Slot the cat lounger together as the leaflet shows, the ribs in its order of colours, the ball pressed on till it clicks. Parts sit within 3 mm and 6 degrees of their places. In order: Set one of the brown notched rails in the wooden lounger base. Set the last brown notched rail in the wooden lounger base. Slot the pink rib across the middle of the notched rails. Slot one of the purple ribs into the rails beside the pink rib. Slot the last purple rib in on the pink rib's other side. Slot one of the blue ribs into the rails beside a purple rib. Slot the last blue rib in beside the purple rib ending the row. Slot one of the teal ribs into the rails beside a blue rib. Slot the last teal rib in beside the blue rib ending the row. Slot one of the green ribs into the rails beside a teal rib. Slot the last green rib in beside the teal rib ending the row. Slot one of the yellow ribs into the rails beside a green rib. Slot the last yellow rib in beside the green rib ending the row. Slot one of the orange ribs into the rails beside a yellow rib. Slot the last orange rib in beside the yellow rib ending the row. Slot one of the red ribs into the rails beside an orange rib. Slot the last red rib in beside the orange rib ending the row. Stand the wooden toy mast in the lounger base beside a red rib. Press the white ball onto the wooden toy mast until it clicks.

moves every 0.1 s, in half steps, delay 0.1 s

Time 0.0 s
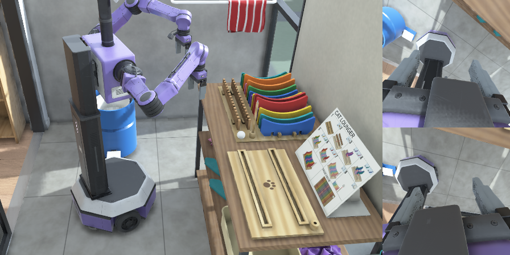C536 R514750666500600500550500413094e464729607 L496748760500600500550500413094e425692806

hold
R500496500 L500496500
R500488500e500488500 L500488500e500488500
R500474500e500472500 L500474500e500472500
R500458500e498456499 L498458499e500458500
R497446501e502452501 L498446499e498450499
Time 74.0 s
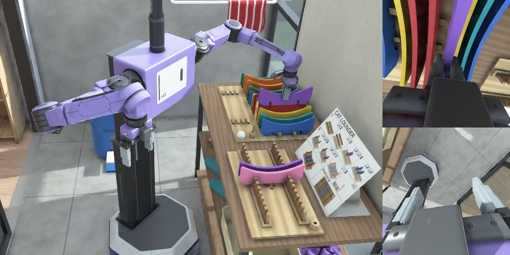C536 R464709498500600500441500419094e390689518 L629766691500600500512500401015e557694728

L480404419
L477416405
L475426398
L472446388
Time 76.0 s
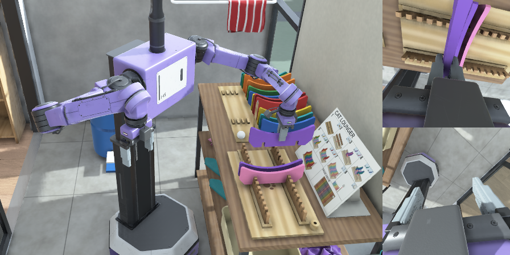C536 R464709497500600500441500419094e390688518 L603758587499600501513501401015e581712669

L472540384e473514391
L476562402e466526405
L481586427e464534428
L491590461e472536458
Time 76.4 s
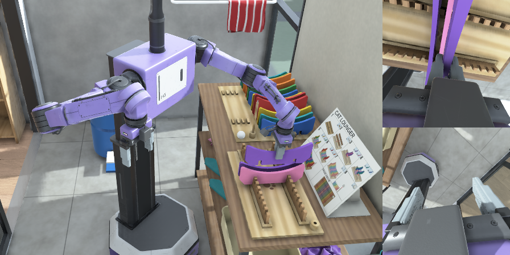C536 R464710497500600500441500419094e390689518 L598767567499600501512501401015e577715649

L498578487e482532479
L503548499
L503522503
hold
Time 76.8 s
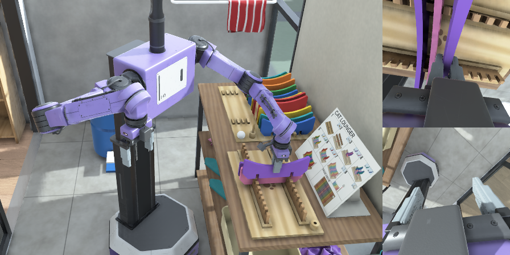C536 R464709497500600500441500419094e390689518 L597779563500600500512500401015e573720644

hold
hold
L501508503503502499500
L501518504504502499500
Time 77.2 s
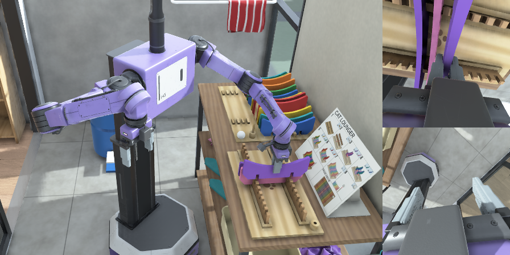C536 R464710497500600500441500419094e390689518 L597779563500600500512500401015e573721644

L499526502
L499532502
L499534502
L501532504
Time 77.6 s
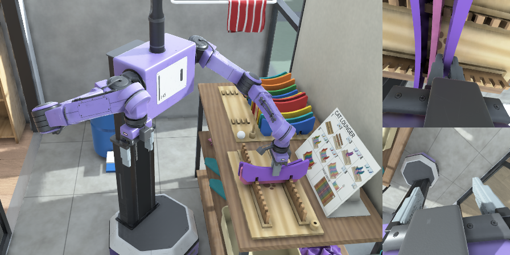C536 R464709497500600500441500419094e390689518 L597784564500600502512502401015e572721642

L501526503
L501520498
L501514496
L502510494
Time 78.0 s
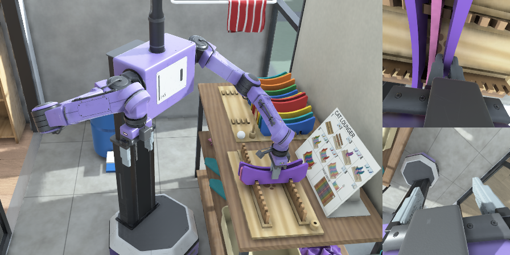C536 R464709498500600500441500419094e390689518 L597789564500600502512502401015e571723642

L501506498
L499504502
L501504504
L500506506
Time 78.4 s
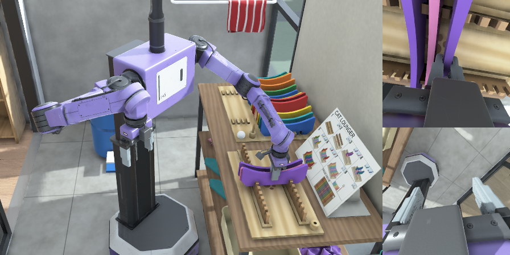C536 R464709497500600500441500419094e390689518 L597790564500600502511502401015e570723641

L501508504
L500510500
L501518498e491510490
L501524498e489514490
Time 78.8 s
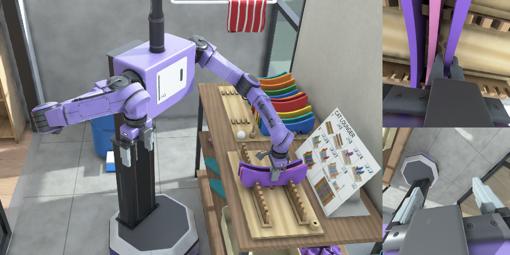C536 R464709497500600500441500419094e390689518 L597791564500600502512502401015e571723642

L500526500
L500524500
L500514500
L500506500
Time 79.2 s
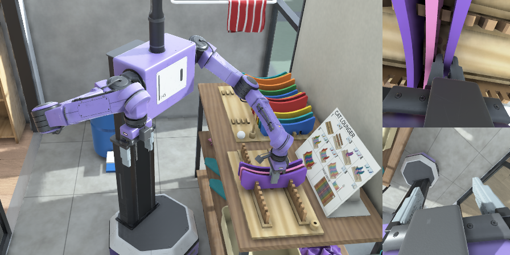C536 R464709497500600500441500419094e390689518 L597795564500600502512502401015e569725640

hold
hold
L500504500500500500510
L500504500500500500505
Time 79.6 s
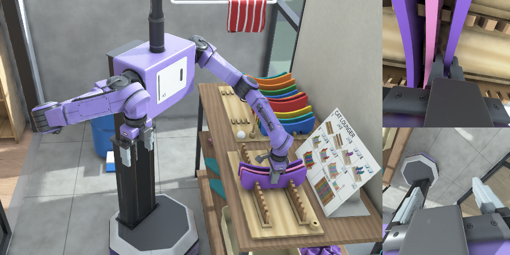C536 R464709498500600500441500419094e390689518 L597795564500600502512502401015e569725640

hold
hold
L500484500
L500458500
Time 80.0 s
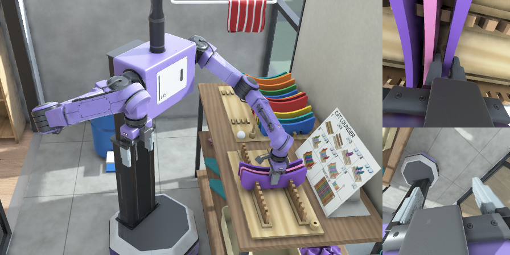C536 R464709497500600500441500419094e390689518 L597795564500600502512502401020e569725640

L501424503e521476514
L501396504e525466520
L501392526e531468539
L501410562e539472574
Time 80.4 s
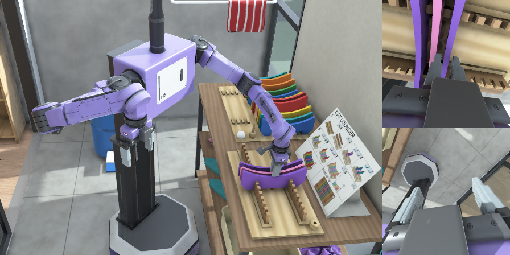C536 R464710497500600500441500419094e390689518 L597781564500600502511502401020e572722643

L503442599e539488605
L505468623e532496624
L506486632e519500630
L505494634e510492631
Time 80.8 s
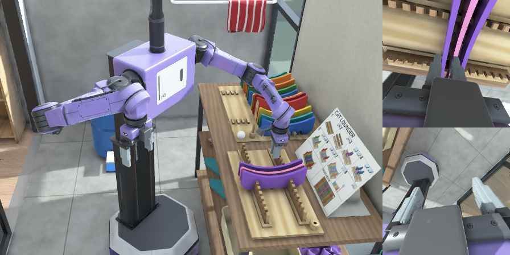C536 R464709497500600500441500419094e390689518 L598771581501600501511501401020e578719660

L503496633e500488630
L501496632e490484628
L503494633e481482625
L503496635
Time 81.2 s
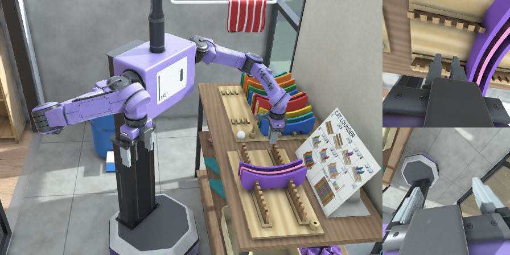C536 R464709497500600500441500419094e390689518 L599770605501600501511501401020e579717683

L505496635
L503496633
L503494633499500502500
L503494633
